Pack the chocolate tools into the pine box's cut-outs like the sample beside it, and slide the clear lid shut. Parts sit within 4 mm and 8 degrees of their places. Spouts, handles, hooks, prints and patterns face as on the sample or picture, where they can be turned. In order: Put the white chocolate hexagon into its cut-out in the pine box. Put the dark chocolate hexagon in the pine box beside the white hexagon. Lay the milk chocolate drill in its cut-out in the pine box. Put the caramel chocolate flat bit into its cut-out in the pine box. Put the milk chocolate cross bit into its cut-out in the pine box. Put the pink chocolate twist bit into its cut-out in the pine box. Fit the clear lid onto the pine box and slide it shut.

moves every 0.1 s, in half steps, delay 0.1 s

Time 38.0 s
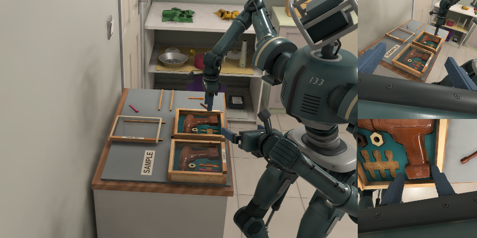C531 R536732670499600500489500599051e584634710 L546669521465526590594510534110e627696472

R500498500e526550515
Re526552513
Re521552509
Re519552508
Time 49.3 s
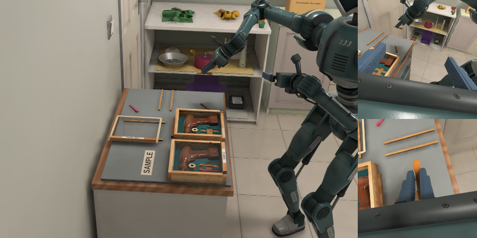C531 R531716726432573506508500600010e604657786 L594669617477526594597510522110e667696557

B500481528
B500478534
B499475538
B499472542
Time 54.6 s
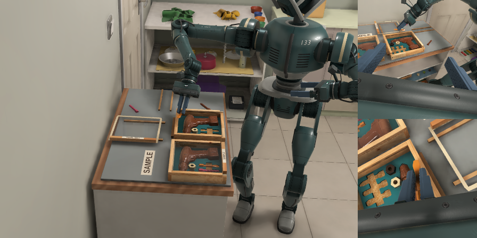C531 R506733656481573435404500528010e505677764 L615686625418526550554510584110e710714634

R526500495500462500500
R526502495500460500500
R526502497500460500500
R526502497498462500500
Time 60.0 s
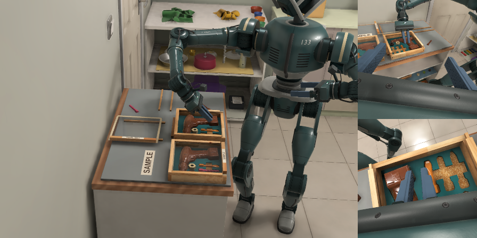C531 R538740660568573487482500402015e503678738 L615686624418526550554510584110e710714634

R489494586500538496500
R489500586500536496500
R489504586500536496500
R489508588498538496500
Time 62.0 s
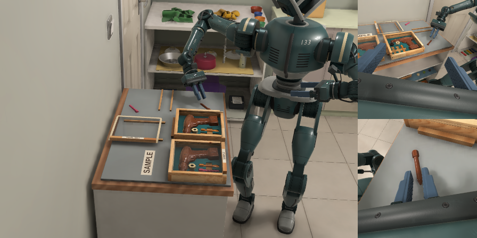C531 R533746712537567436414500450018e540679810 L615686625418526550554510584110e710714634

R515526474502498500500
R508522487
R503518496500500500500
R502510500
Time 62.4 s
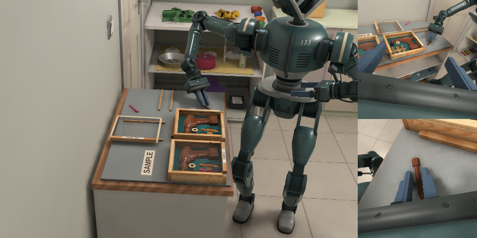C531 R537752706538567436414500449018e532680805 L615686624418526550554510584110e710713634

hold
R498508500
hold
R498508502502500502497
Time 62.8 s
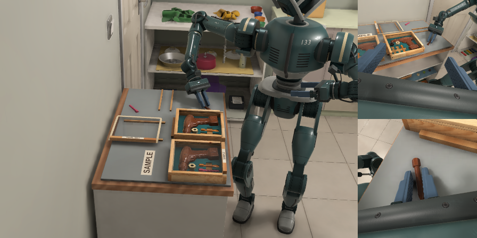C531 R537752706538566436414500449018e533680805 L615686625417526550554510584110e710714634

hold
R498508502502500502497
hold
R498508502500500500497
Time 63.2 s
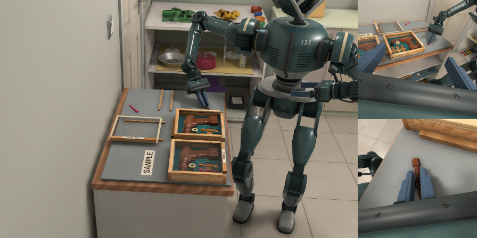C531 R537752706538567436414500449012e532680805 L616686625417526550554510584110e710714634

hold
R498506502
R498490500e504498503
R498468498502502500500e514494512
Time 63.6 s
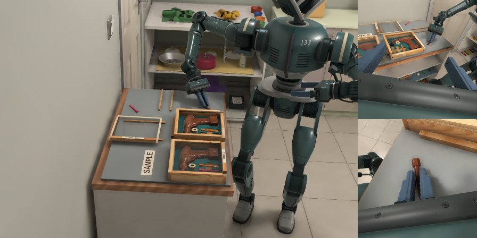C531 R537752706538566436414500449010e533680805 L615686625417526550554510584110e710714634

R492440481500510500500e509486507
R483430462500518500500e496480500
R476446437502528500500e471478479
R472470421502536500500
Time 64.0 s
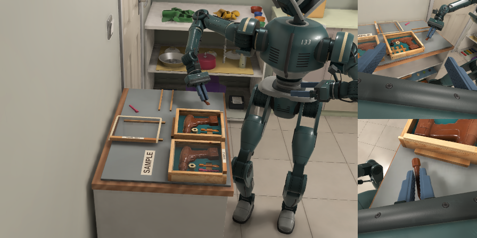C531 R533739698529567432408500461010e532676804 L615686625418526550554510584110e710713634

R476486420500534500500
R481492426498530500500
R481496430498530498500
R481496430500530498500e457524445 Le500500500
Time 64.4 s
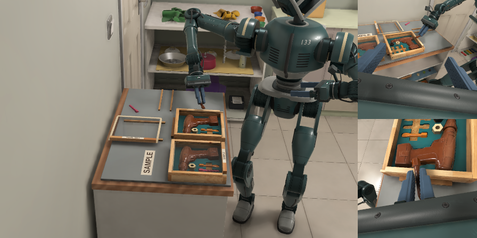C531 R529737684515567427402500480010e522673795 L615686625418526550554510584110e710713634

R477496430500532500500e459536443 Le500500500
R473496427500534500500e459528431
R474498421500538500500
R478498420500540500500
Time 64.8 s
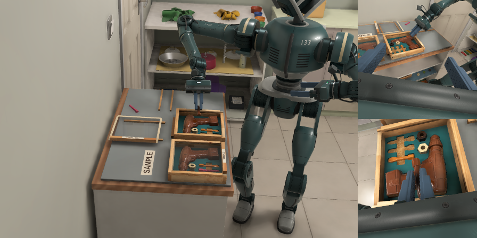C531 R524736668498567426400500503010e513678782 L615686625418526550554510584110e710714634

R481496428500542500500
R486498439500542500500e469496397
R491498445498540500500
R496498450498540500500
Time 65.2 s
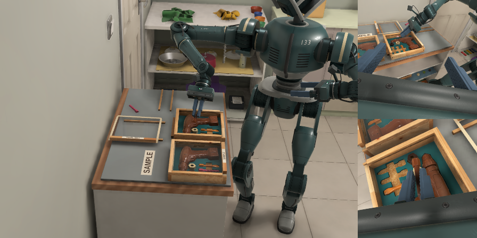C531 R521736653476567430405500532010e504679760 L615686625418526550554510584110e710714634

R501504458500540498500
R503504463500540498500
R504502469500540500500
R507502473502540500500
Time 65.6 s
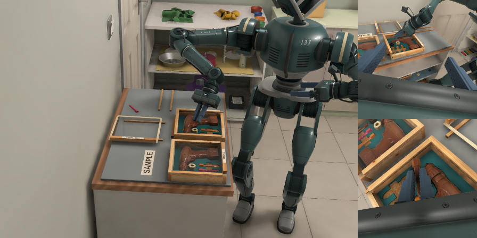C531 R521736643455567441421501561010e503680735 L615686625418526550554510584110e710713634

R509504477502540500500e517506411
R512506480500540500500e521502415
R514504482500538500500e526506420
R516504486500538500500
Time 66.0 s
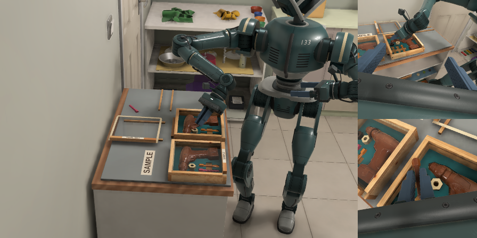C531 R523737639441567454439501579010e506681721 L615686625418526550554510584110e710714634

R517506488502540500500
R517506492502540500500
R519506494500538500500e538498435
R522506497500538500500e540484436
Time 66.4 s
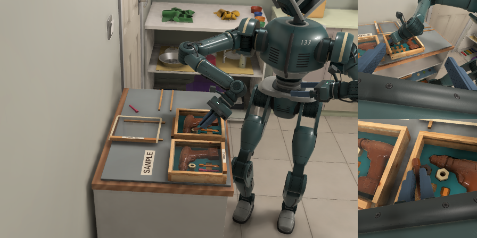C531 R527738637430567476467500595010e515684702 L615686625418526550554510584110e710714634

R522504497500540500500e543472438
R522506499500538500500e543478444
R522506501500536500500e540482453
R519504504502530500500e532490466
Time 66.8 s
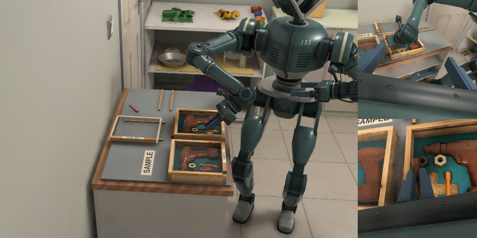C531 R532739637426567496495500600010e524679690 L615686625418526550554510584110e710713634

R514502502502522500500e525494475
R508502501500514500500e514496486
R504502500
hold
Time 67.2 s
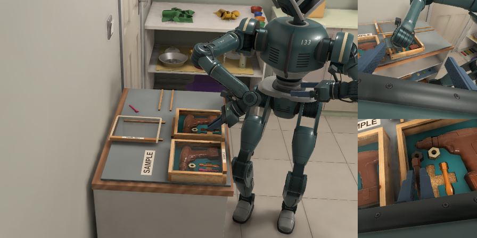C531 R534739637426567505507500600010e527678687 L615686625418526550554510584110e710714634

hold
R500504500
R498518500e503496496
R498534500500502500500e511496491
R500538498
